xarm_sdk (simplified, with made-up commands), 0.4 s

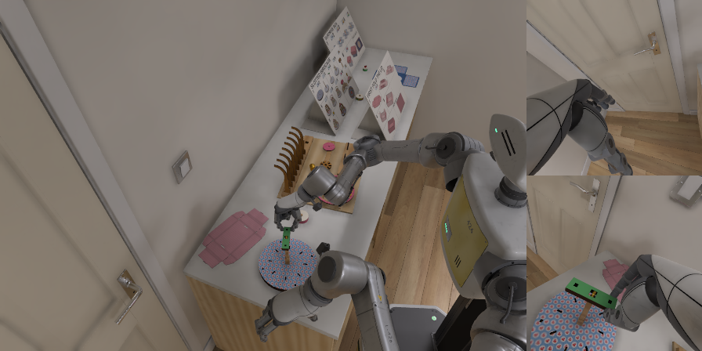R 593 -171 193, 1 20 -98, 100 -6 0, 10, tips 16 32 133, 17 68 135, 7 49 68, -11 46 61. L 569 250 414, 0 0 -100, -96 -29 0, 104, tips 9 10 133, 25 -112 135, 6 -113 135, -11 -113 131. Base. Camera 531 625 1310, 11 -68 -73, -99 -8 -7
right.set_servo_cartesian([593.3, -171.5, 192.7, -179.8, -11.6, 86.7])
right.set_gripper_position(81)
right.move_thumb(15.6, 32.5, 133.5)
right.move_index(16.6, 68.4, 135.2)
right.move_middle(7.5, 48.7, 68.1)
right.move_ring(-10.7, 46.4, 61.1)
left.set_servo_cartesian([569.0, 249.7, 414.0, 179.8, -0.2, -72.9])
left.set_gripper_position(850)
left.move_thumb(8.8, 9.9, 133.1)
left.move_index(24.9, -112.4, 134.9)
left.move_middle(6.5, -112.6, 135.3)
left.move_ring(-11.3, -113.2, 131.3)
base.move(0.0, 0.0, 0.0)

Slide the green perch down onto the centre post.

right.set_servo_cartesian([591.9, -175.4, 191.8, -179.7, -11.6, 86.2])
right.set_gripper_position(0)
right.move_thumb(16.7, 39.0, 131.8)
right.move_index(17.9, 61.8, 133.3)
right.move_middle(7.4, 48.9, 67.7)
right.move_ring(-10.7, 46.5, 60.5)
left.set_servo_cartesian([568.9, 249.5, 414.2, 179.8, -0.1, -72.9])
base.move(-0.2, 0.1, 0.0)
